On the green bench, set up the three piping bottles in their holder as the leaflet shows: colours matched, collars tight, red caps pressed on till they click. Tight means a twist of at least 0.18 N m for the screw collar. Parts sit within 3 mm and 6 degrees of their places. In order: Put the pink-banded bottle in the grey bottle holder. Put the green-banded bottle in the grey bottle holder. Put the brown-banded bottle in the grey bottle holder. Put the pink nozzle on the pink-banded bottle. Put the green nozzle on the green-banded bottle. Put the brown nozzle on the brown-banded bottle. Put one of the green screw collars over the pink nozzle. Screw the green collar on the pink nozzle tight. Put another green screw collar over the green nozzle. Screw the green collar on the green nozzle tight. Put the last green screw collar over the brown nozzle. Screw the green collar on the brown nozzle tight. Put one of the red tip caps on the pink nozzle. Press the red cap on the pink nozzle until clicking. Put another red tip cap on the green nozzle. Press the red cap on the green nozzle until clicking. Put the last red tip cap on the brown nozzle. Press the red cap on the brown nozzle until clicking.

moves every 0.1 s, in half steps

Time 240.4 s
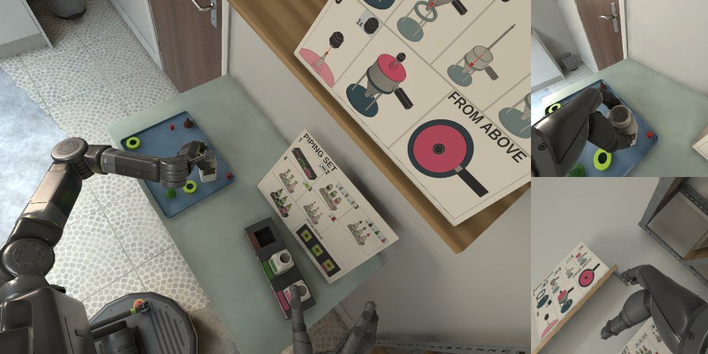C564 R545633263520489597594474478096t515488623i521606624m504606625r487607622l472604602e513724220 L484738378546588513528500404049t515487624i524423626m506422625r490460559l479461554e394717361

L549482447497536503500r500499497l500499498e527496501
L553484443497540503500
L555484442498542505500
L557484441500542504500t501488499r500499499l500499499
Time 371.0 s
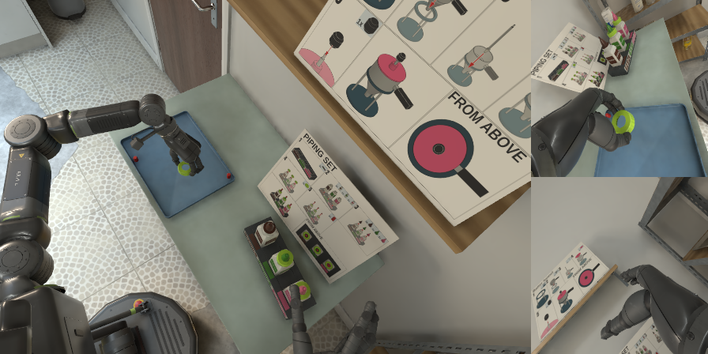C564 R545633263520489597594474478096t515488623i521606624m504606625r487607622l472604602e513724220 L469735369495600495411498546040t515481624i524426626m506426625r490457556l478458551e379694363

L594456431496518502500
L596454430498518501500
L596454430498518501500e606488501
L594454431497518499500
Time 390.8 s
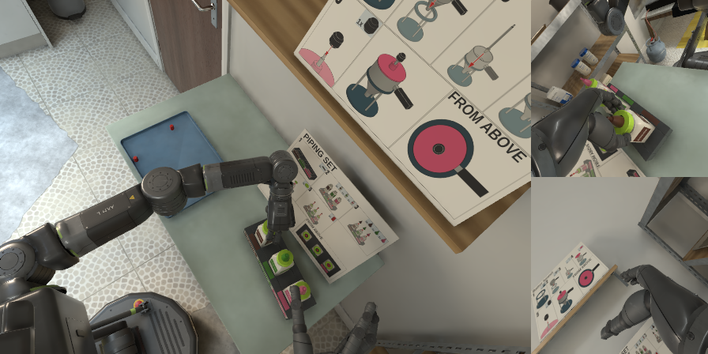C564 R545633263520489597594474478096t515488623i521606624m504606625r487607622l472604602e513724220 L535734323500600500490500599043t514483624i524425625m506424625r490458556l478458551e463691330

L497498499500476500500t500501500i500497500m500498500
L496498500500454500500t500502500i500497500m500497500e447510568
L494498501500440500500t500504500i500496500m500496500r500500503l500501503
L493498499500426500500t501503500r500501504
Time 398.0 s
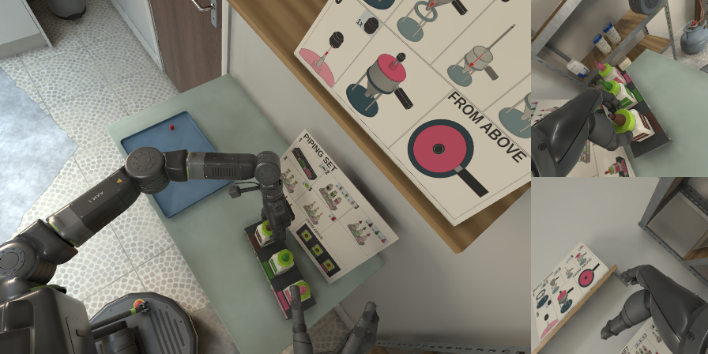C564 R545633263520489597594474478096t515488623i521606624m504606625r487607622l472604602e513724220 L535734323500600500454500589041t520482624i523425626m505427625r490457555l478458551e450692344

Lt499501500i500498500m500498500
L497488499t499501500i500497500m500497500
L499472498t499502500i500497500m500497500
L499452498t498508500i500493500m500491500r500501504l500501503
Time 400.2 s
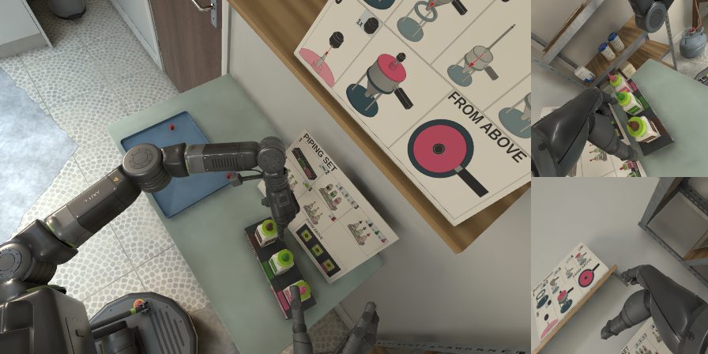C564 R545633263520489597594474478096t515488623i521606624m504606625r487607622l472604602e513724220 L535717323500600500455500589069t515512623i515399625m506456574r490459566l479461560e452684341

hold
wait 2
L498488501498488501500t500490502i500503500
L497478503497478503500t500485501i500508500
L492474510498470505500t500484501i500509500e477484517
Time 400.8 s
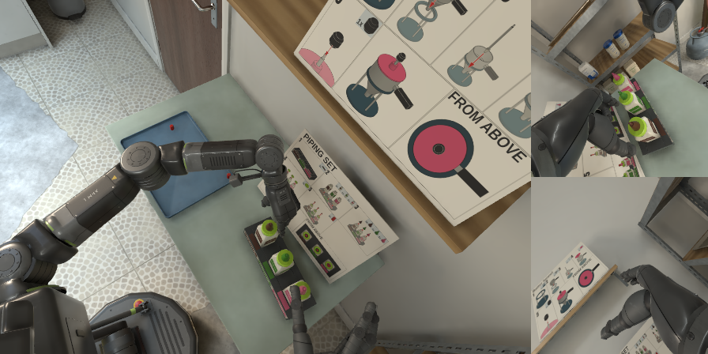C564 R545633263520489597594474478096t515488623i521606624m504606625r487607622l472604602e513724220 L535715324498600499447500585054t515500624i515406627m506456574r490459566l479461560e451684342

L486480517498466505500t500488500i500506499e471486524
L481492526496462506500t500488500i500508499e461494531
L479500531494460505500t500487500i500510499e458500534
L477510532494458505500t500488500i500511500
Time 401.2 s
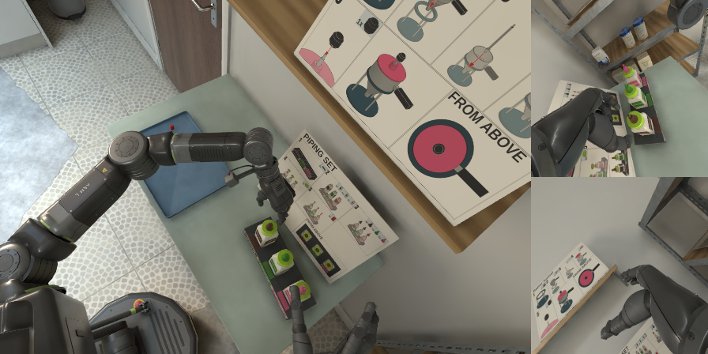C564 R545633263520489597594474478096t515488623i521606624m504606625r487607622l472604602e513724220 L531714329495600495427500569033t515485624i515418625m506456574r490459566l479461560e444682348

L479512531494458505500t500490500i500512500
L478516530494458505500t500492500i500512500
L480518529493460503500t500492500i500512500
L478520530493460503500t500498499i500504499l500500499
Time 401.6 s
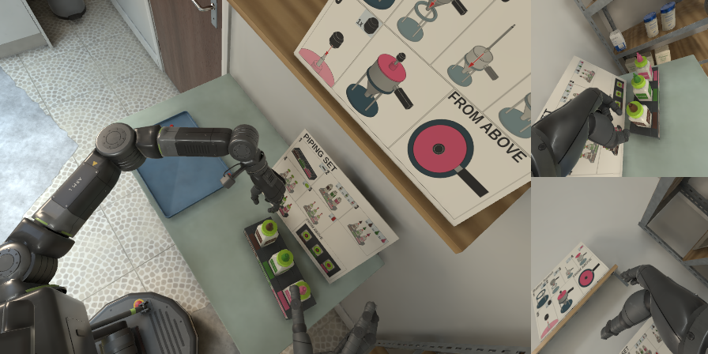C564 R545633263520489597594474478096t515488623i521606624m504606625r487607622l472604602e513724220 L527718335494599489411500546015t515475624i516432625m506456574r490459566l479461560e435683354

L480520529493458503500t500501500i499501500
L479520527493458503500t500501500i499500500
L479520527493458503500t501493499i501508499m500500499r500500499e460500518
L479520527492458501500t500499500i500501500m500501500r500500501l500500501e457498517
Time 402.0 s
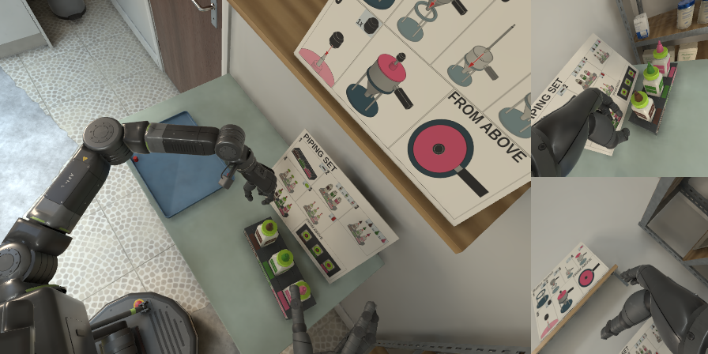C564 R545633263520489597594474478096t515488623i521606624m504606625r487607622l472604602e513724220 L524722341496598482402500519011t515472624i516435625m506456574r490459565l479461559e426685358

L479518527494460501500t500498500i500502500m500500501
L479520527494458501500t501492498i501508498m500500499r500500499l500500499
L480518529493458499500t500499500i500501500m500499500r499500500l501500500
L480518529493458499500t500493498i500507498m500500498r500500498l500500499
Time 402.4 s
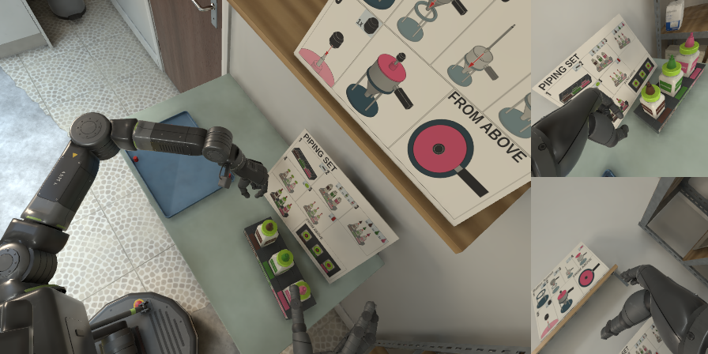C564 R545633263520489597594474478096t515488623i521606624m504606625r487607622l472604602e513724220 L520726346502597477400500491006t516469623i516438624m506456573r490460566l479461559e418685361

L479520527493460499500t499504501i499495501m500500501r500500501l500500501
L478520525493460499500t499504501
L479520527492458497500
L477520528492458497500t500502501e466502507
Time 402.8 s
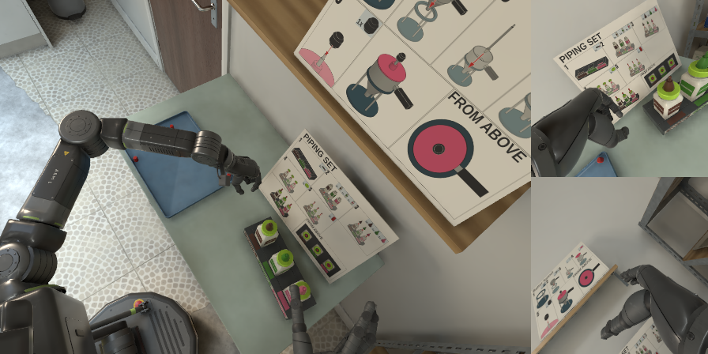C564 R545633263520489597594474478096t515488623i521606624m504606625r487607622l472604602e513724220 L516730352510596474407500464011t515472624i515435625m506456574r490460566l479461560e411686363

L479520527492458497500e469498505
L478520525492458497500
L478520525494458496500
L478520525494460496500
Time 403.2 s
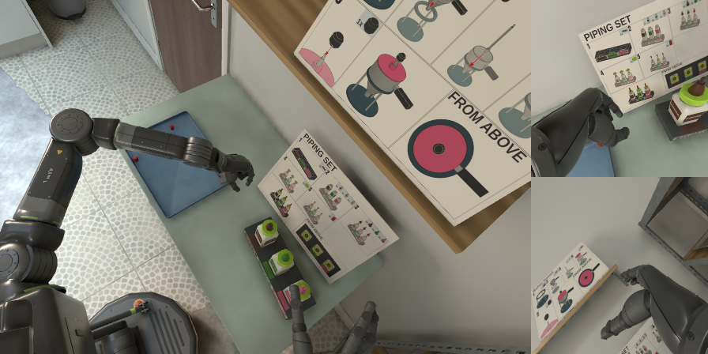C564 R545633263520489597594474478096t515488623i521606624m504606625r487607622l472604602e513724220 L513735357520594473420500440011t515472624i515435625m506456574r490460566l479461560e405686364

L478520525494458496500
L478520525495458494500
L478520525495458494500
L478520525495458494500
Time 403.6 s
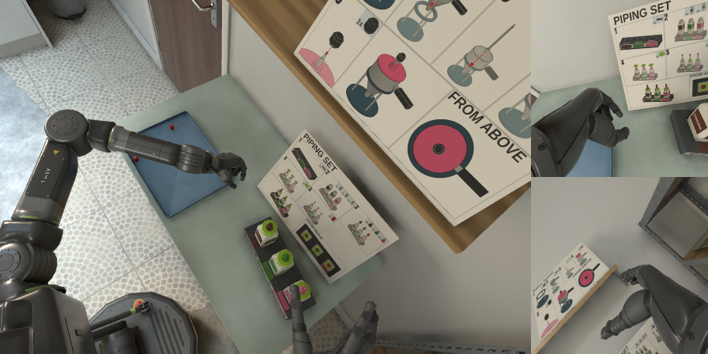C564 R545633263520489597594474478096t515488623i521606624m504606625r487607622l472604602e513724220 L509739363531592476440500420011t515472624i515435625m506456574r490460566l479461560e401689364

L478520525495458494500
L478520525497458493500
L478520525497458493500e494506501
L480520524497458493500
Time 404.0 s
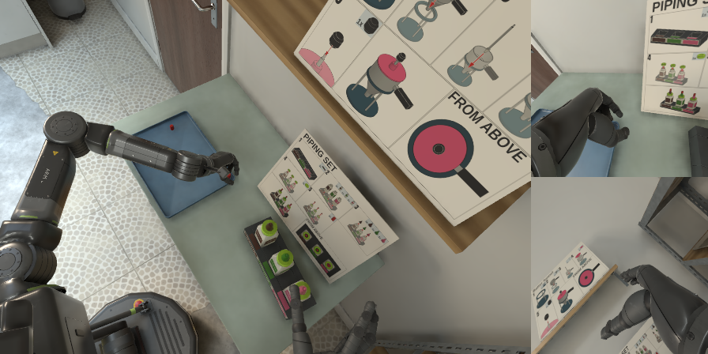C564 R545633263520489597594474478096t515488623i521606624m504606625r487607622l472604602e513724220 L505743369541590484464500407011t515472624i515435625m506456574r490460566l479461560e399691365

L479520522499458494500
L479522522499458494500
L479520522499458492500
L479522522499458492500
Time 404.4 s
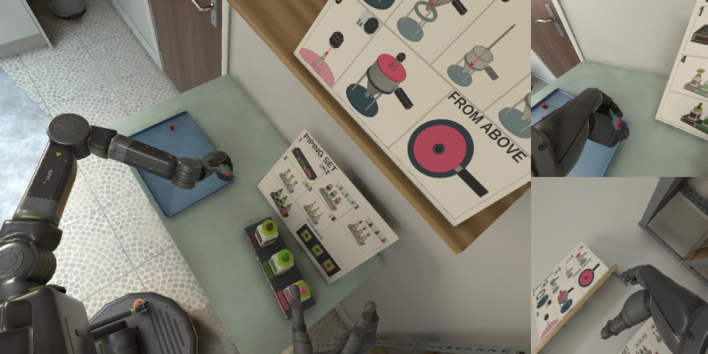C564 R545633263520489597594474478096t515488623i521606624m504606625r487607622l472604602e513724220 L502748374548587496491500400011t515472624i515435625m506456574r490460566l479461560e399693365

L480522520501458493500
L482526519501458493500
L484526518501460493500e525510497
L487526515501466493500
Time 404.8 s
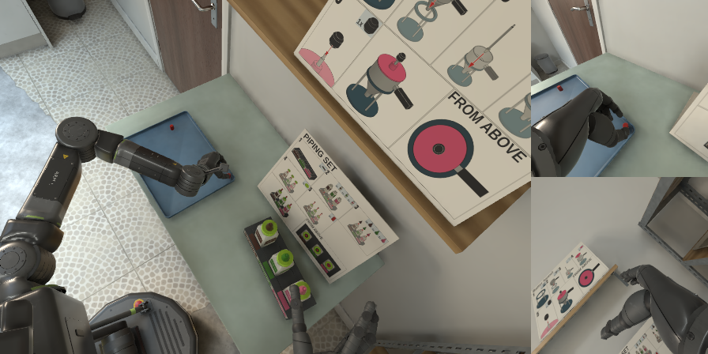C564 R545633263520489597594474478096t515488623i521606624m504606625r487607622l472604602e513724220 L498753379552585510519500402011t515472624i515435625m506456574r490460566l479461560e402696364

L491522509502474495500
L493516503501484497500
hold
L499498498
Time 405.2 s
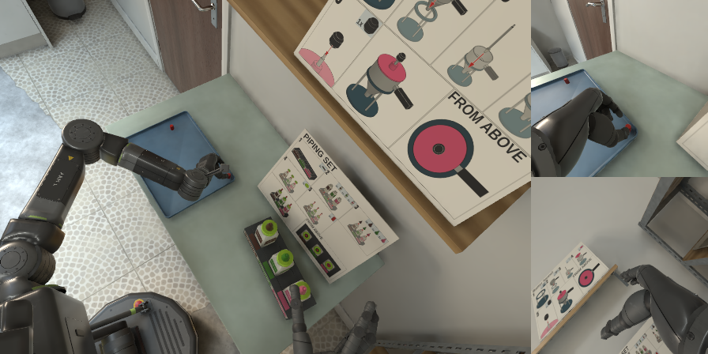C564 R545633263520489597594474478096t515488623i521606624m504606625r487607622l472604602e513724220 L498756380552584515528500404011t515472624i515435625m506456574r490460566l479461560e405697364

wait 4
L501496497
hold
hold
hold
L505516498
L511536500
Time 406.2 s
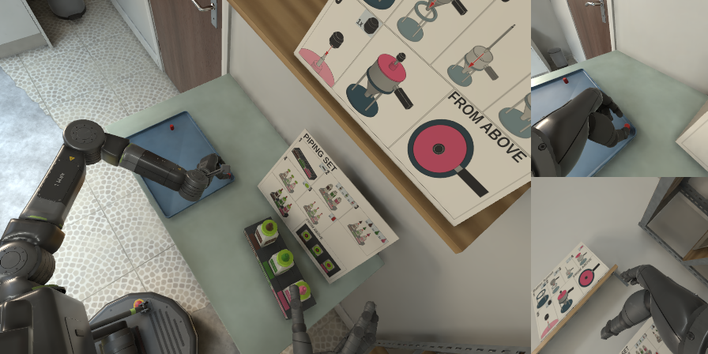C564 R545633263520489597594474478096t515488623i521606624m504606625r487607622l472604602e513724220 L499758380552584515528500404011t515472624i515435625m506456574r490460566l479461560e406698364

L513546501
L512538503
L509524500
L504510498
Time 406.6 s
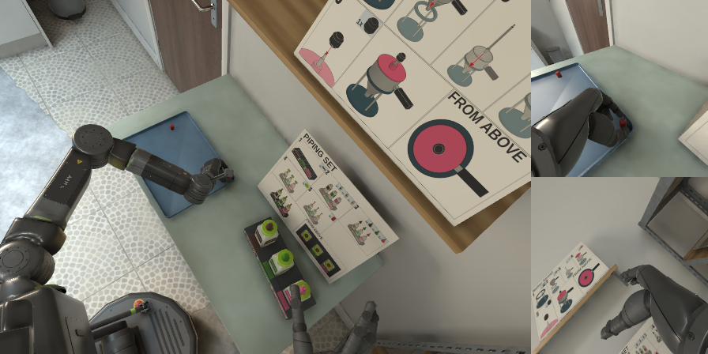C564 R545633263520489597594474478096t515488623i521606624m504606625r487607622l472604602e513724220 L501765381552584515528500404010t515471624i515435625m506456574r490460566l479461560e409701363

hold
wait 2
Lt500498500i500501500
Lt500495500i500503500
hold
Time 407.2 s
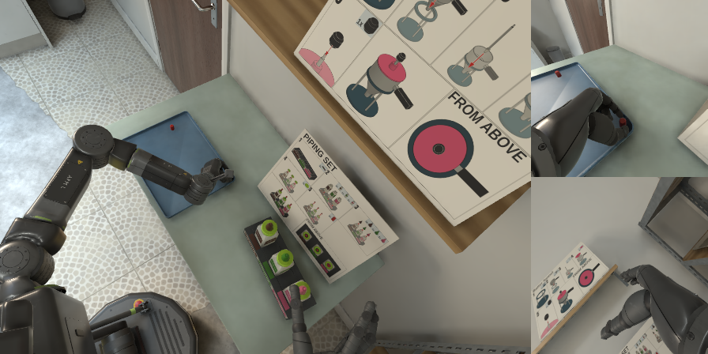C564 R545633263520489597594474478096t515488623i521606624m504606625r487607622l472604602e513724220 L501765381552584515528500404006t515468624i516437625m506456574r490460566l479461560e410702363

Lt500496500i500503500
Lt500496500i500503500
Lt500496500i500503500
Lt500499500i500501500
Lt500495498i501505498m500500498r500500498l500500498
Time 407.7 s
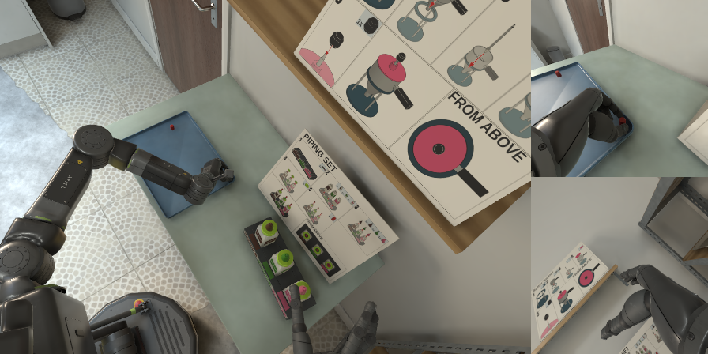C564 R545633263520489597594474478096t515488623i521606624m504606625r487607622l472604602e513724220 L501765381552584515528500404003t515465625i515438625m506456574r490460566l479461560e410702363

L499492498500502500500t500493497i501508497m500500497r500500497l501500497
L499468498502504499500i501507498m500500497r500500497e493482503
L499436498502506499500t501492497i501507498m500500497r500500497l501499497e485470505
L497404499506512499500t501492498m500500497r500500497e470462507
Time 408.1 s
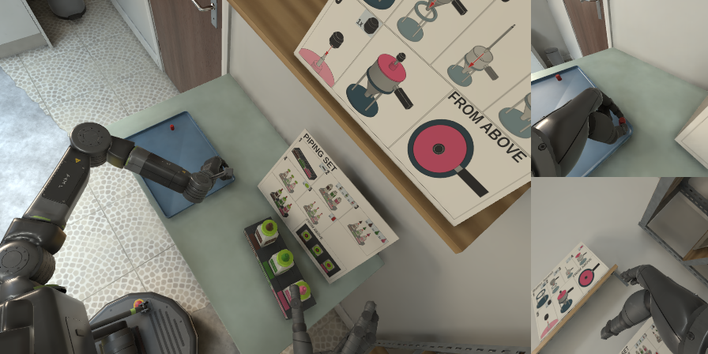C564 R545633263520489597594474478096t515488623i521606624m504606625r487607622l472604602e513724220 L501760381553584514526500403002t515464624i516439625m506456571r490460563l479461557e408699363

L497384499508518499500m500500497r500500497l500500498e461460506
L497376497510522498500m500500497r500500497l500500498e459460505
L500372496508522499500e464460503
L505378487508522499500m500500497r500499497l500499498e474464501
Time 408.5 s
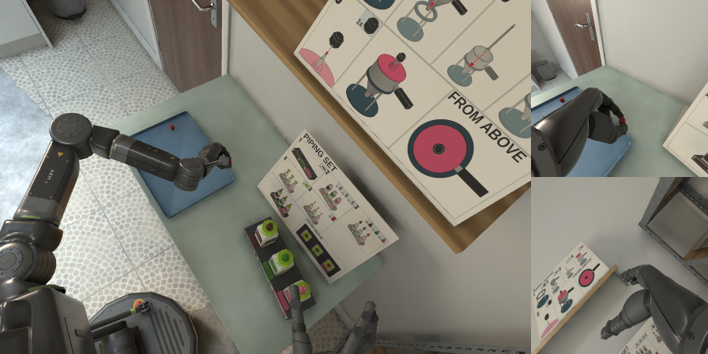C564 R545633263520489597594474478096t515488623i521606624m504606625r487607622l472604602e513724220 L501738380555582512513506401002t515464624i516439625m506456567r490460559l479460554e401691364

L512380473510522498500
L525404447510522498500m500500497l500499498
L537428422510520498500r499499498
L550458401508522499500e554482493
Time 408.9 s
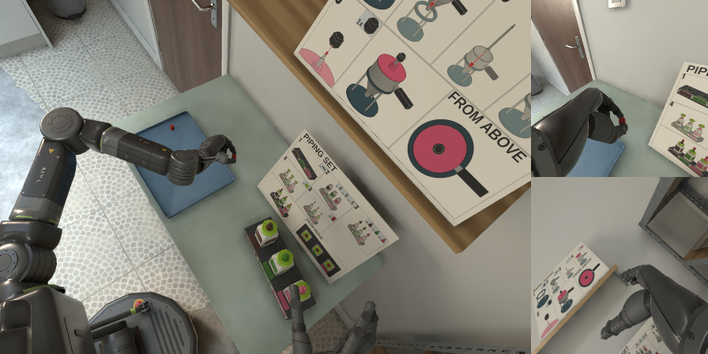C564 R545633263520489597594474478096t515488623i521606624m504606625r487607622l472604602e513724220 L505719372558581509499512401002t515464624i516439625m506456564r490459557l478459552e401686364

L552478391508522499500m500499499r500499499l500499499e559480491
L553492388510522498500
L554492386510522498500
L555496388508522499500e577496481
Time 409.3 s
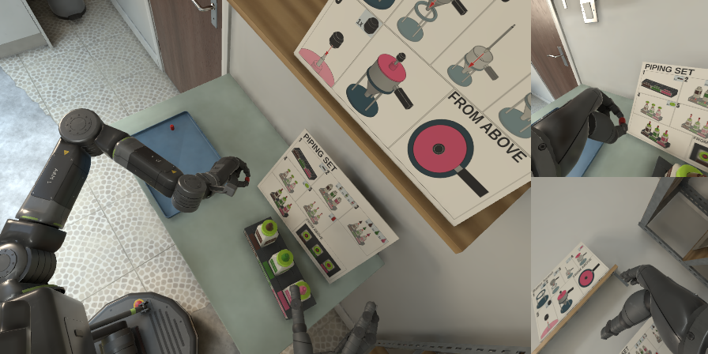C564 R545633263520489597594474478096t515488623i521606624m504606625r487607622l472604602e513724220 L516716351560580505484518403002t515464624i516439625m506455563r490458556l478458551e414683362

L555494388508522499500e579492475
L553496388510522498500e577490472
L553494388509522496500e580490464
L554494386509524496500e579492460
